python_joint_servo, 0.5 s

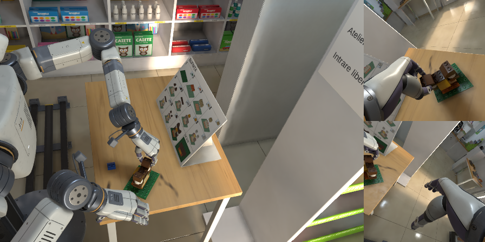R joints 119 93 -89 137 -95 84 -136, 388 -345 268, 0 0 -100, 100 0 0, 96, tips 15 -12 123, 21 106 124, 4 106 125, -13 107 122, -28 104 102. L joints 97 17 -107 106 57 -55 66, 513 -71 100, 3 1 -100, -80 60 -2, 15, tips 16 -25 124, 15 -66 125, 6 -45 63, -10 -43 56, -22 -42 51. Torso joints 560. Base. Camera 364 -708 1035, 26 64 -72, 96 -25 12
right.servo_j([2.071, 1.627, -1.559, 2.384, -1.662, 1.472, -2.381])
right.gripper.move(0.096)
right.move_thumb(0.015, -0.012, 0.123)
right.move_index(0.021, 0.106, 0.124)
right.move_middle(0.004, 0.106, 0.125)
right.move_ring(-0.013, 0.107, 0.122)
right.move_little(-0.028, 0.104, 0.102)
left.servo_j([1.700, 0.305, -1.859, 1.848, 0.990, -0.956, 1.156])
left.gripper.move(0.015)
left.move_thumb(0.016, -0.025, 0.124)
left.move_index(0.015, -0.066, 0.125)
left.move_middle(0.006, -0.045, 0.063)
left.move_ring(-0.010, -0.043, 0.056)
left.move_little(-0.022, -0.042, 0.051)
torso.move(0.560)
base.move(0.000, 0.000, 0.000)

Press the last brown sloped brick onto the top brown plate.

right.servo_j([2.070, 1.624, -1.560, 2.379, -1.662, 1.471, -2.382])
left.servo_j([1.689, 0.305, -1.885, 1.854, 0.940, -0.934, 1.194])
left.gripper.move(0.000)
left.move_thumb(0.018, -0.043, 0.120)
left.move_index(0.018, -0.048, 0.119)
left.move_little(-0.021, -0.042, 0.051)
